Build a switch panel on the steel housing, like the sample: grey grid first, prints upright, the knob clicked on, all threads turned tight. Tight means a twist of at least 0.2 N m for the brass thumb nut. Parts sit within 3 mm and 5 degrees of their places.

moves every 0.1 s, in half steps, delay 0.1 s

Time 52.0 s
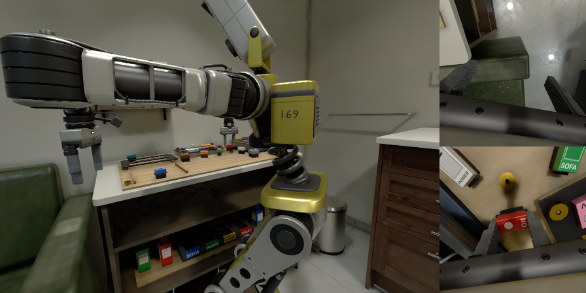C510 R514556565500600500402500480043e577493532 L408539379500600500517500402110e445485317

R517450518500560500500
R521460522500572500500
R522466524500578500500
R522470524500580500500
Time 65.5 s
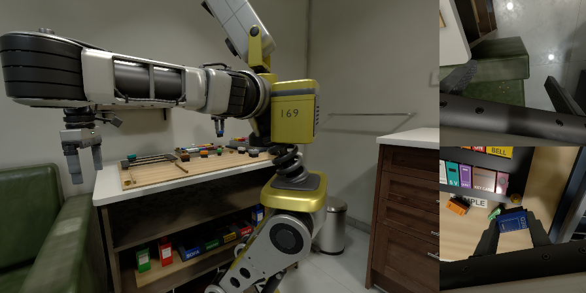C510 R498533556500600500560500580043e566489534 L408539379500600500517500402110e445485317

hold
B500500496
B500500484
B500500467
R504500502 L501500503 B500500451
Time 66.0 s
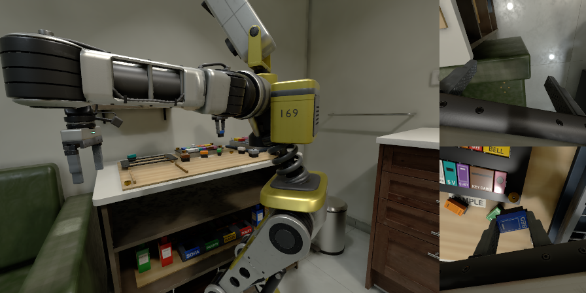C510 R501533557500600500562500579043e568489533 L407539381500600500515500401110e443485318

B500500440
L499500502 B500500435
L499500502 B500500435
B500500440
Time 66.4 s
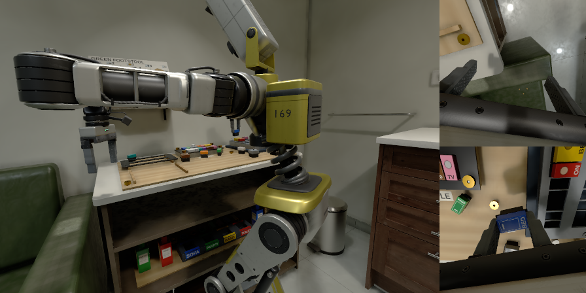C510 R528533562500600500574500567043e590489527 L405539404500600500499500400110e430485336

B500500450
B500500464
L499500497 B500500481
hold
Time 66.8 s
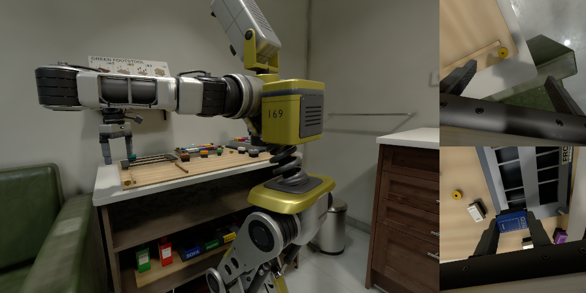C510 R552533562500600500583500555043e608489518 L407539425500600500483500401110e420484354

R496500498 L499500497
hold
R500500500
hold
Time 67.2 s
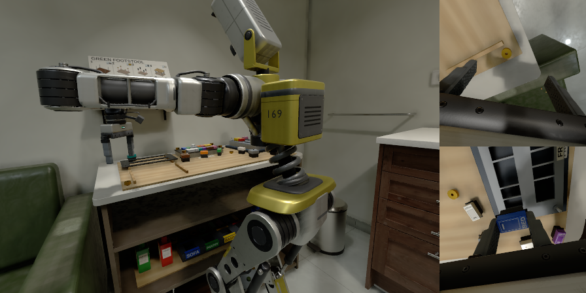C510 R553533562500600500584500554043e609489518 L407539426500600500482500402110e420485355

hold
R500500500
R500508500
R500516500
R502524501
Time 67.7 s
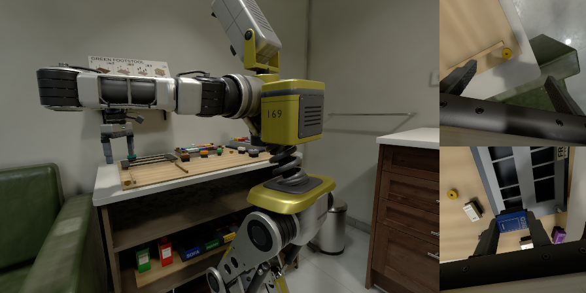C510 R553534562500600500584500554043e609490517 L407539426500600500482500402110e420485355

R502528501
R502524501
R500516500
hold
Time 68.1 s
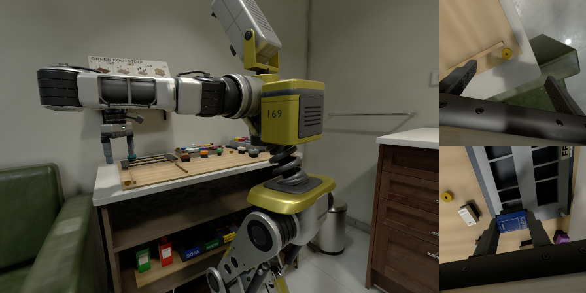C510 R553539562500600500584500554043e609491517 L407539426500600500482500402110e420485355

hold
hold
R500506500
R499516502
R499524502
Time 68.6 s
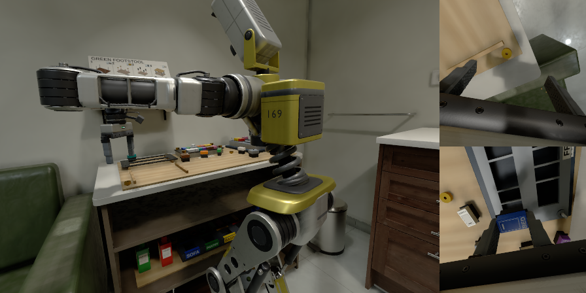C510 R553540562500600500584500554043e609491517 L407539426500600500482500402110e420485355

R499528502
R500528500
R500526500
R500524500
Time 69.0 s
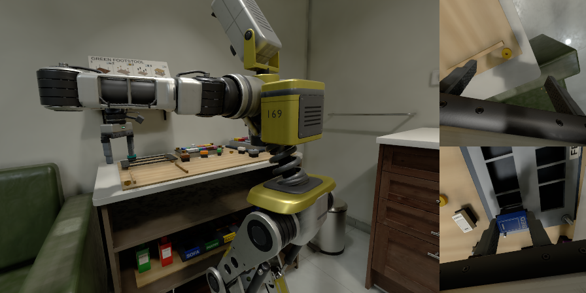C510 R553546562500600500584500554043e609493517 L407539426500600500482500402110e420485355

R500526500
R500520500
R500512500
R500506500
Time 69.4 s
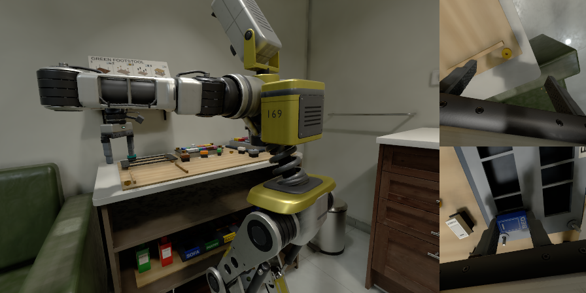C510 R553551562500600500584500554043e609494517 L407539426500600500482500402110e420485355

hold
hold
R500500500
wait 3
R500500500500500500510
hold
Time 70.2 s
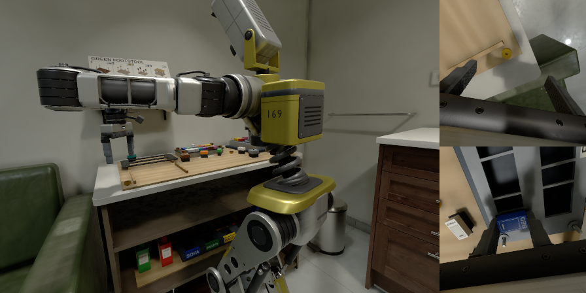C510 R553551562500600500584500554043e609494517 L407539426500600500482500402110e420485355

hold
hold
R500498500
R500492500
R500480500
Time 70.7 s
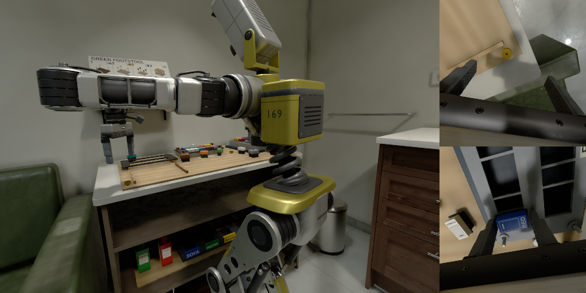C510 R553551562500600500584500554053e609494517 L407539426500600500482500402110e420485355

R500466500
R489458495500504500500
R463458485500508500500
R433466473500512500510
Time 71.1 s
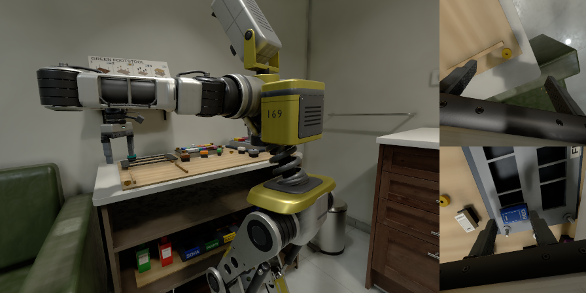C510 R551543561500600500585500553053e609493517 L407539426500600500482500402110e420485355

R410480465500516500500
R397494460500520500500
R393504456500520500500
R391508455500520500500
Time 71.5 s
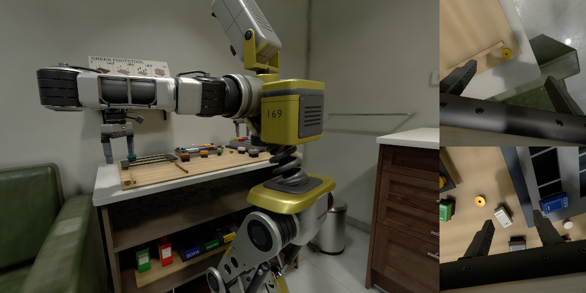C510 R531540553500600500591500541063e598493522 L407539426500600500482500402110e420485355

R391510455500520500500
R392510458500522500500e412500509
R393508456500522500500
R392506458500520500500
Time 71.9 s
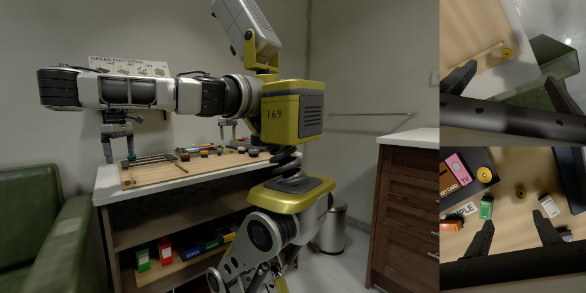C510 R508542544500600500596499527063e580494525 L407539426500600500482500402110e420485355

R391510455499520502500
R395512457499520502500
R400520459500518500500
R416526468500516500500
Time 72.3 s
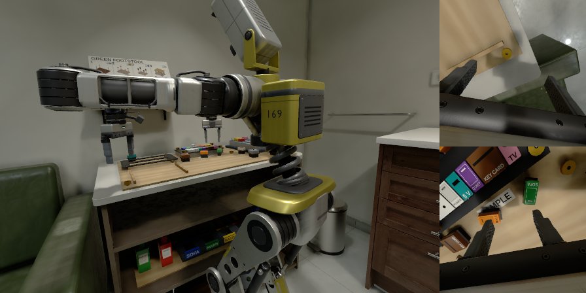C510 R485544534500600500599500512063e558495523 L407539426500600500482500402110e420485355

R444530477502510501500
R472526489501506503500
R491514496
R499504502500500500500
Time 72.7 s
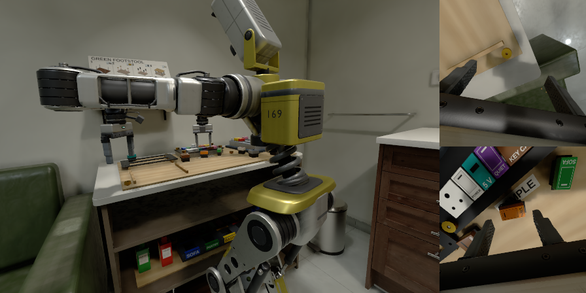C510 R474550530500600500600500505063e545497518 L407539426500600500482500402110e420485355

hold
R500500500
R500504500
R500516500
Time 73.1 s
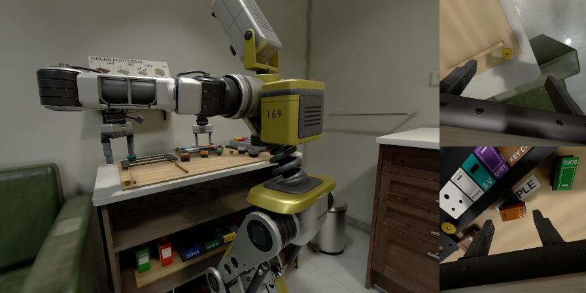C510 R474550530500600500600500505063e545497518 L407539426500600500482500402110e420485355

R501528498
R501534498
R500532500
R500526500
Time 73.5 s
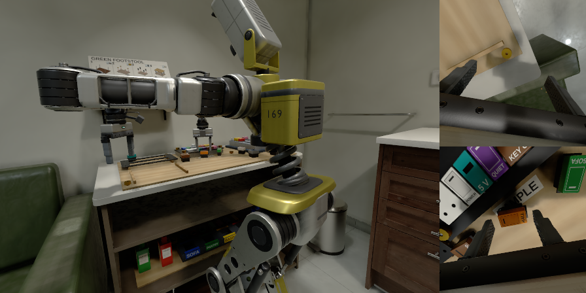C510 R474556530500600500600500505063e545499518 L407539426500600500482500402110e420485355

R500516500
hold
hold
R500500500500500500460
